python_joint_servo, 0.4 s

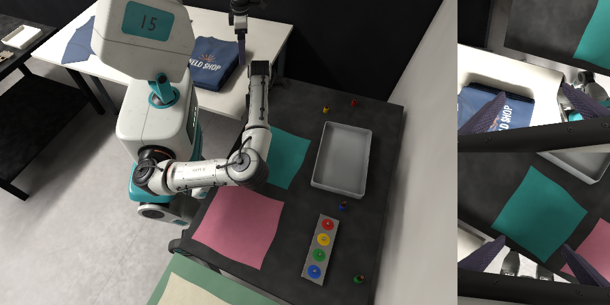R joints 112 12 -85 96 112 -97 86, 373 9 147, 0 0 -100, 0 -100 0, 128. L joints 3 124 25 112 133 -99 32, 314 349 227, 0 0 -100, 0 -100 0, 128. Torso joints 239. Base. Camera 345 -625 945, -9 55 -83, 100 3 -8
right.servo_j([1.951, 0.210, -1.476, 1.671, 1.962, -1.697, 1.504])
right.gripper.move(0.128)
left.servo_j([0.054, 2.169, 0.432, 1.952, 2.315, -1.731, 0.564])
left.gripper.move(0.128)
torso.move(0.239)
base.move(0.000, 0.000, 0.000)

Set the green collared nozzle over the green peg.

right.servo_j([1.952, 0.210, -1.476, 1.672, 1.963, -1.698, 1.505])
left.servo_j([0.058, 2.167, 0.432, 1.955, 2.314, -1.730, 0.566])
base.move(0.012, -0.001, -0.228)
